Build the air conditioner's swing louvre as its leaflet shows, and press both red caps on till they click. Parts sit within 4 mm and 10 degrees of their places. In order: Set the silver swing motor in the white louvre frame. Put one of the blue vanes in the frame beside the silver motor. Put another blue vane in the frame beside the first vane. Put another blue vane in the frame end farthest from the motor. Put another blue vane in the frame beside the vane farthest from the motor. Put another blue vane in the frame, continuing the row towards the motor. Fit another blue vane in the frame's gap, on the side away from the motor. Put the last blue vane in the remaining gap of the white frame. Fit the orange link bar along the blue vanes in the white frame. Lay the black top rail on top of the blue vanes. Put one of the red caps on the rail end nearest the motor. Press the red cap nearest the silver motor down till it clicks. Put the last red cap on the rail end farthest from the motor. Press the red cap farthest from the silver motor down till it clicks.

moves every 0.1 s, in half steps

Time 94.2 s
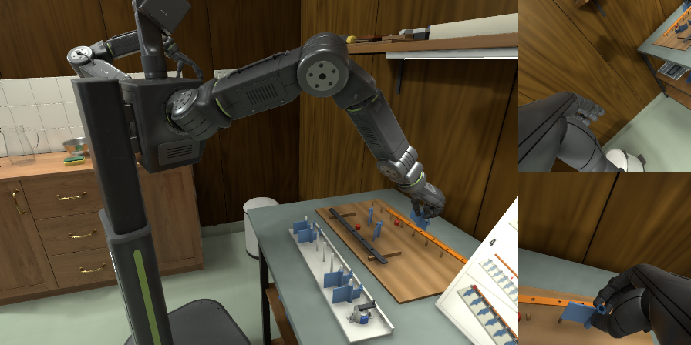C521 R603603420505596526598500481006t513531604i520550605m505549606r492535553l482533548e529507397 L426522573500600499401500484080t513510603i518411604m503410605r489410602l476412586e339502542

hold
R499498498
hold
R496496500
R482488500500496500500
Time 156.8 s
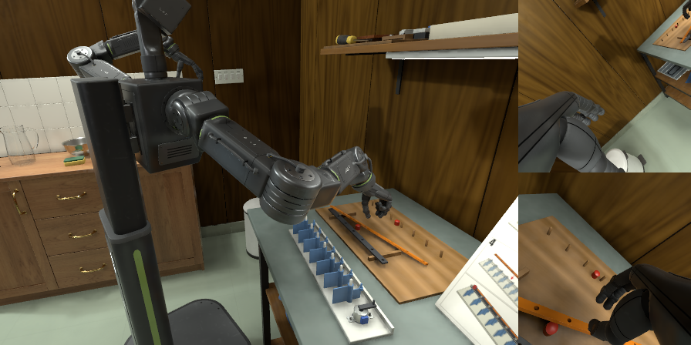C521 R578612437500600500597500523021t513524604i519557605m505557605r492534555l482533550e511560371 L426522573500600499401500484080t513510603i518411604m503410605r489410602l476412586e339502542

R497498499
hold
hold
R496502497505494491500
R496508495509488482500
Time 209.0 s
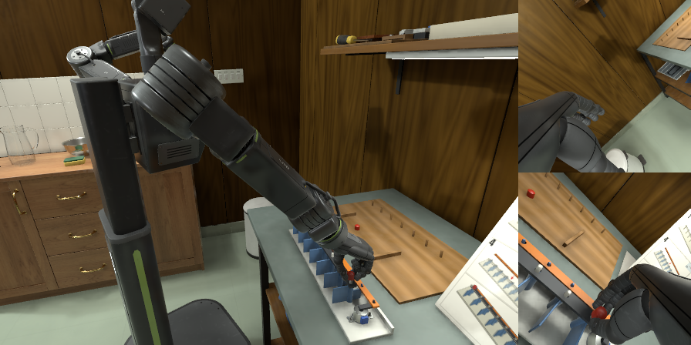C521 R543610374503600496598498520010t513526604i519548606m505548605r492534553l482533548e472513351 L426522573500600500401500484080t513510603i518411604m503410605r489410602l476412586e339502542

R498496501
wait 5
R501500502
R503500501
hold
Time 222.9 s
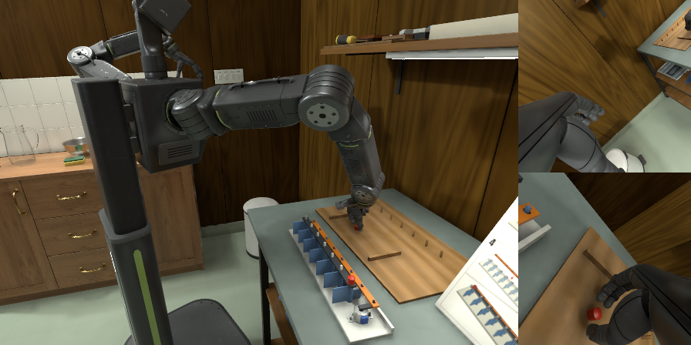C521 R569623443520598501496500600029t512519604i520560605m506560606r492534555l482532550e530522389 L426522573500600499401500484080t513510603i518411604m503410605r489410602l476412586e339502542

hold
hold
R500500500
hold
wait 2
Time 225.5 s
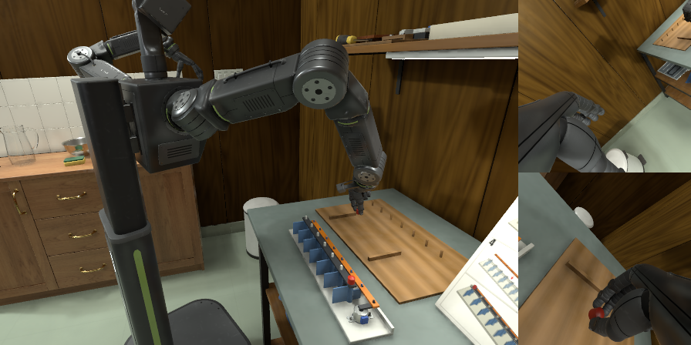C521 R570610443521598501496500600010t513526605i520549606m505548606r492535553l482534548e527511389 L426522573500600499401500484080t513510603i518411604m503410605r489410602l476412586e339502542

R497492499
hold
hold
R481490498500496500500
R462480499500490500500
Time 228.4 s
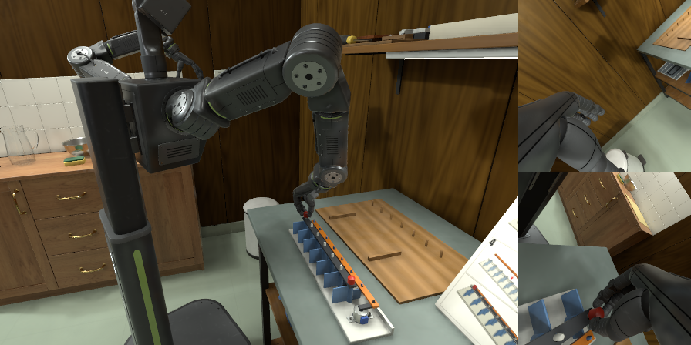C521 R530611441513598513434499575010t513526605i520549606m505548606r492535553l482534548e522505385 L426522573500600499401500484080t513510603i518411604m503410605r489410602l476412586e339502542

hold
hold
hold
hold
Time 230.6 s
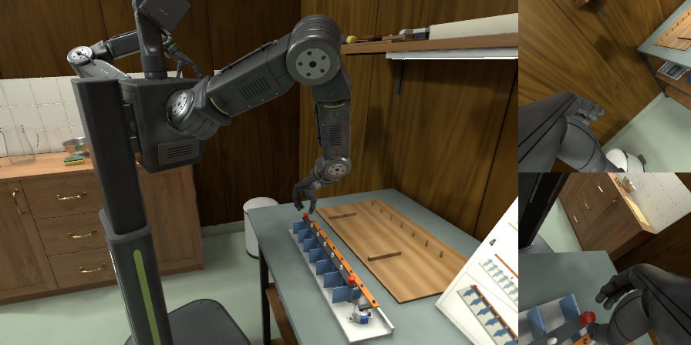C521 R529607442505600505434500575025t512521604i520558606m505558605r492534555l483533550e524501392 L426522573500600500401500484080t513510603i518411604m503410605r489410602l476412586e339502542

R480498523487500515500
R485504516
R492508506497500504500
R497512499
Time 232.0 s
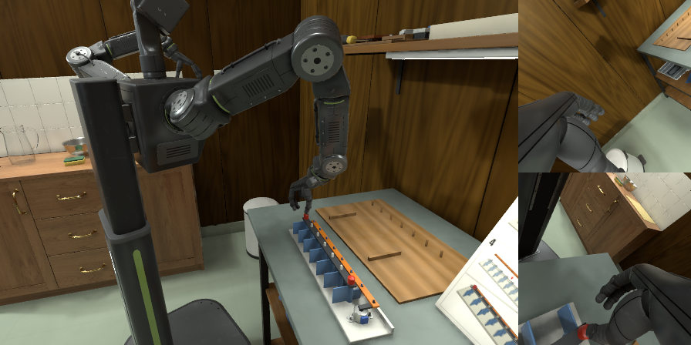C521 R527609444502600499434502575026t512519605i520558606m505558605r492534555l483533550e527500399 L425523573500600499401500484080t513510603i518411604m503410605r489410602l476412586e339502542

R501498497
R501490497t501504500
R503486496
R510488484t500501500
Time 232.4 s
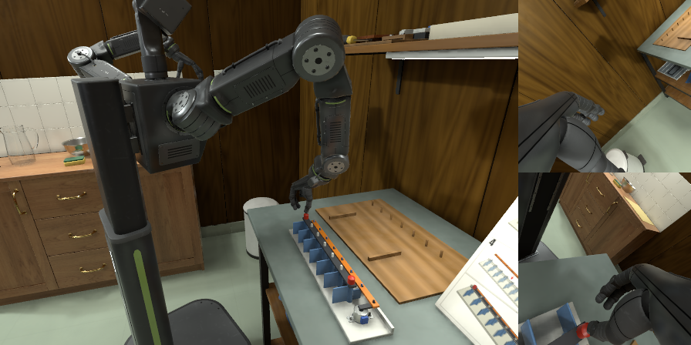C521 R527608444501600500434501575023t513522605i520558606m505558605r492534555l483533550e526500398 L426523573500600499401500484080t513510603i518411604m503410605r489410602l476412586e339502542

R518494473t500498500
R519508475
R512522483
R505528493
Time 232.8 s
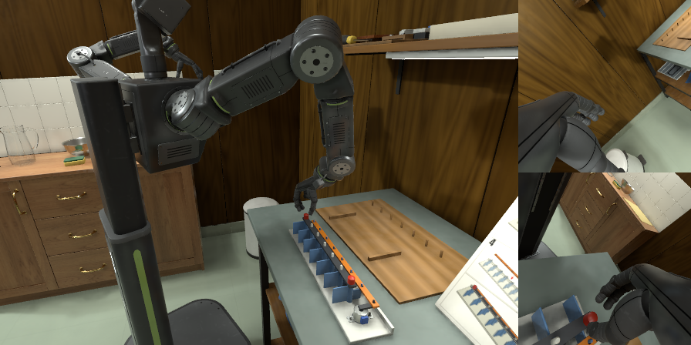C521 R530609441500600500434500575025t513521605i520558606m505558605r492534555l483533550e526501396 L426522573500600499401500484080t513510603i518411604m503410605r489410602l476412586e339502542

R501526497
hold
R497508499
hold
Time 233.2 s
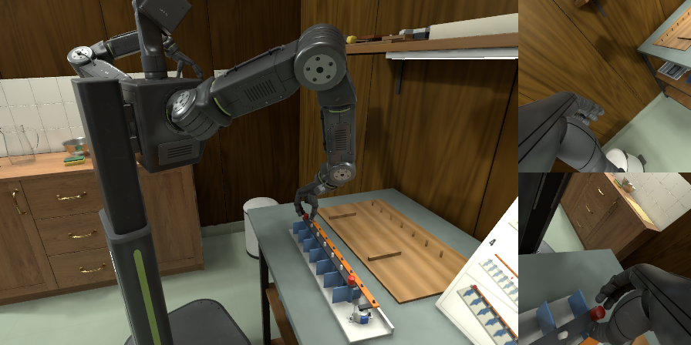C521 R530612441500600500434500575025t513521605i520558606m505558605r492534555l483533550e527504396 L426522573500600499401500484080t513510603i518411604m503410605r489410602l476412586e339502542

hold
hold
Rt500505499i500496499m500498500
Rt500507499i500494499m500495500
Ri500495500
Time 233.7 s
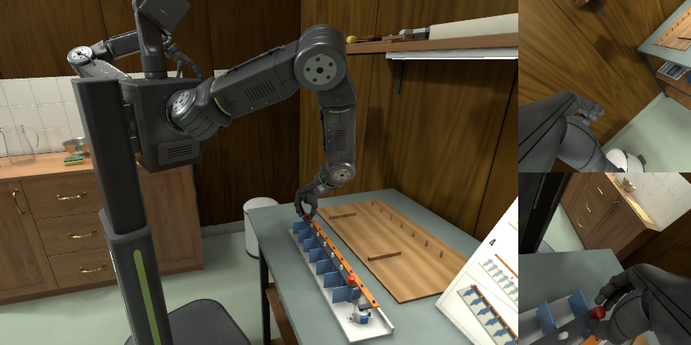C521 R530612441500600500434500575016t513525604i520553605m505555605r492534555l483533550e527504396 L426522573500600499401500484080t513510603i518411604m503410605r489410602l476412586e339502542

Rt500504500i500496500m500495500
Rt500503500i500496500m500495500
Rt500503500i500495500m500495500
Rt500498500m500495500
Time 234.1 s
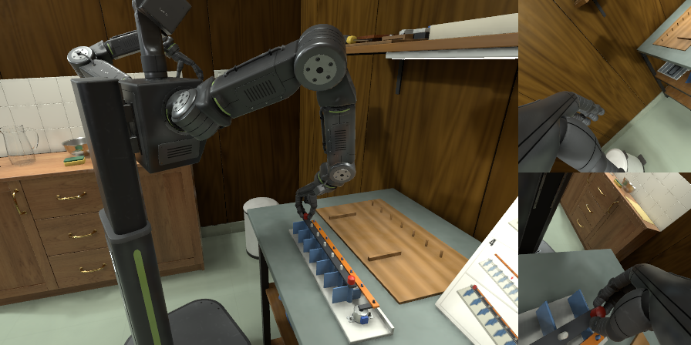C521 R530612441500600500434500575010t513527605i520550606m505550606r492534555l483533550e527504396 L426522573500600499401500484080t513510603i518411604m503410605r489410602l476412586e339502542

Rt500502499i499499499m500499499
Rt500504499i499500499r500500499l500500499
R499498498r500501498l500500498
R499496498
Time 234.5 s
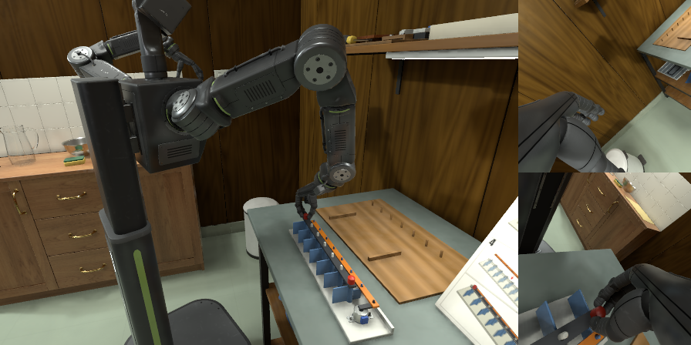C521 R530612441500600500434500575010t513528604i520550605m505550605r492534554l482533549e527504396 L426522573500600499401500484080t513510603i518411604m503410605r489410602l476412586e339502542

R499492498t500502500l500501499
R497490499
Rr500500499
Rt500502499
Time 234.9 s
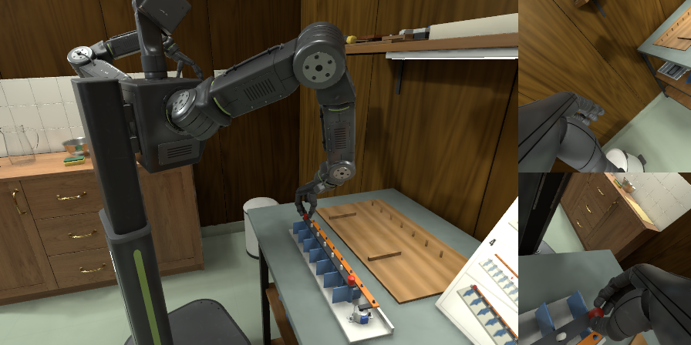C521 R530611441500600500434500575011t513527605i520551605m505550605r492534553l482534548e527503396 L426522573500600499401500484080t513510603i518411604m503410605r489410602l476412586e339502542

Rt500503499i500498500m500498500
R499498498
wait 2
R499496498t500502500i500499500m500499500
Rt500499500i500500499m500500499
R497496499i500501500m500501500
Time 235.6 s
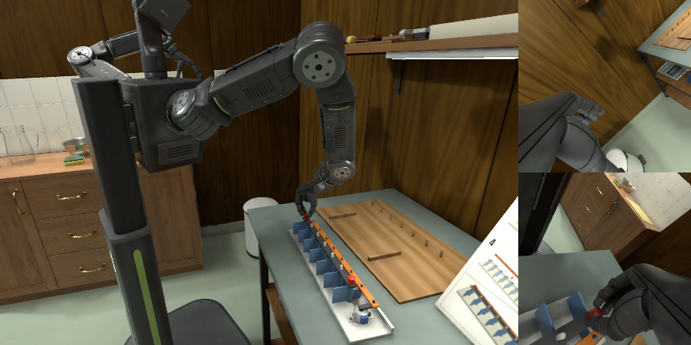C521 R530611441500600500434500575011t513528605i520551606m505551606r492534553l482534548e527503396 L426522573500600499401500484080t513510603i518411604m503410605r489410602l476412586e339502542

R497496499t500498500i500502500m500502500
Rt500497500i500503500m500503500
Rt500495500i500505500m500505500r500500501
Rt500495500i500506500m500506500r500500502l500500501
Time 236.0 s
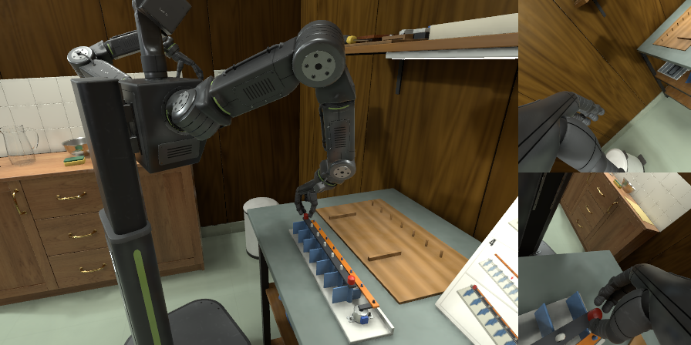C521 R530610441500600500434500575017t513524605i520554605m505554606r492534553l482534548e527502396 L426522573500600499401500484080t513510603i518411604m503410605r489410602l476412586e339502542

Rt500496500
hold
R499490498t500496500i500503500m500503500r500500501l500500501
R497472499t500491500i500508500m500508500
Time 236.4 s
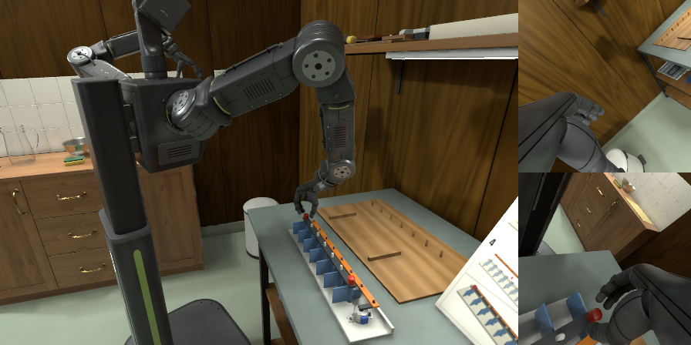C521 R530610441500600500434500575026t513520605i520559605m505559606r492534555l482534549e527502396 L426522573500600499401500484080t513510603i518411604m503410605r489410602l476412586e339502542

R487450495t500486500i500513500m500513500l500499501
R465428492t500483500i500516500m500517500
R445412487t500482500i500518500m500518500
R430402483t500483499i500517499m500518500e420414472
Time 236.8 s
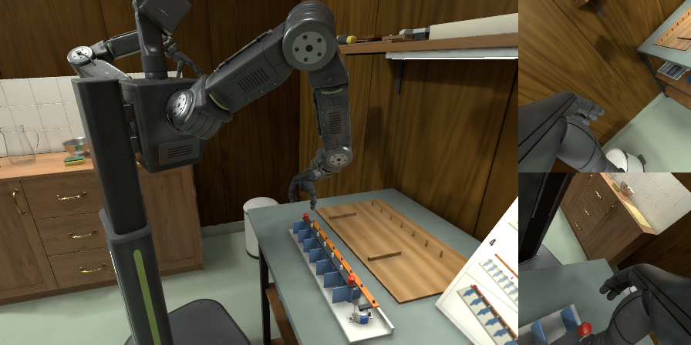C521 R526600440501600500434500575063t512501605i520577606m505577606r492534555l482533550e520493394 L426522573500600499401500484080t513510603i518411604m503410605r489410602l476412586e339502542

R424404481t500488498i500512498m500512499e412424460
R430414483e410442452
R439430485e421462451
R455448489m500501500e437478457
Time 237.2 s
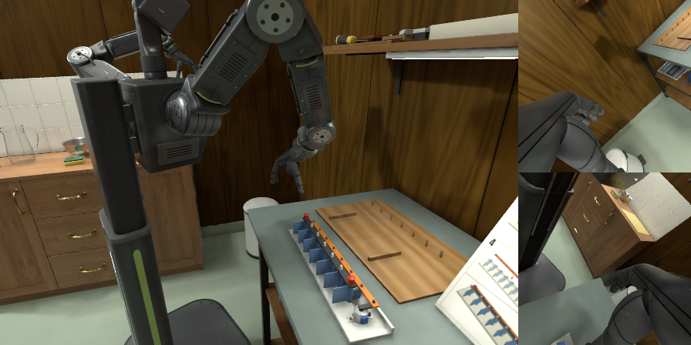C521 R515585437501600501434500575081t512490603i520589604m505589605r492534555l482533550e505482387 L426523573500600499401500484080t513510603i518411604m503410605r489410602l476412586e339502543

R470464492e456490468
Re478496482
R492492497
hold
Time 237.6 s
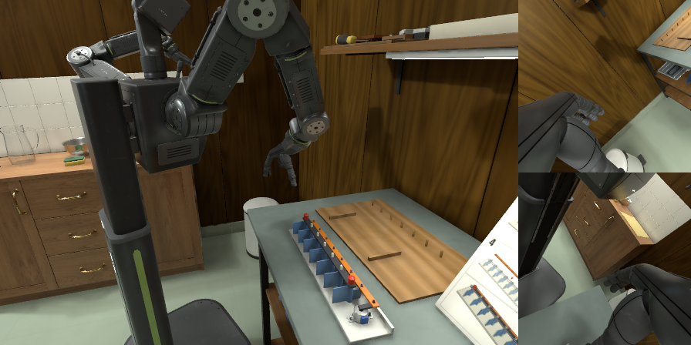C521 R511580436501600500434500575081t512490603i520589604m505590605r492534555l482533550e500480383 L426522573500600499401500484080t513510603i518411604m503410605r489410602l476412586e339502543

hold
hold
hold
hold
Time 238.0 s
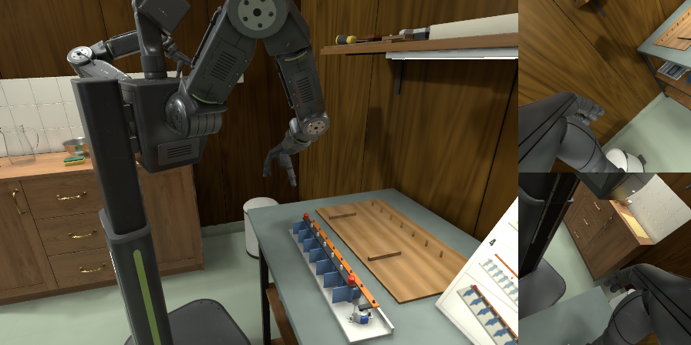C521 R511580436500600500434500575081t512490603i520589604m505590605r492534555l482533550e500480382 L426522573500600499401500484080t513510603i518411604m503410605r489410602l476412586e339502542

hold
hold
hold
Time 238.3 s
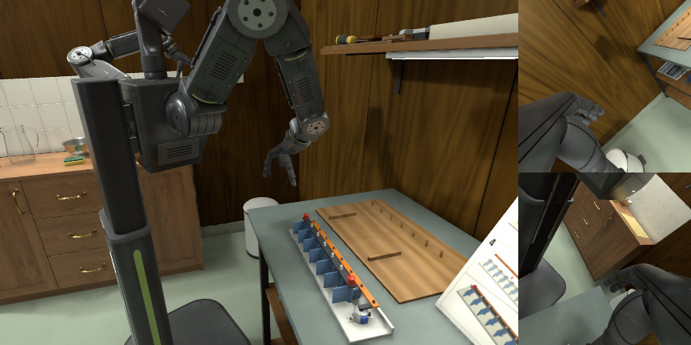C521 R511580436500600500434500575081t512490603i520589604m505590605r492534555l482533550e500480383 L426522573500600499401500484080t513510603i518411604m503410605r489410602l476412586e339502542

hold
hold
hold
hold
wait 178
done
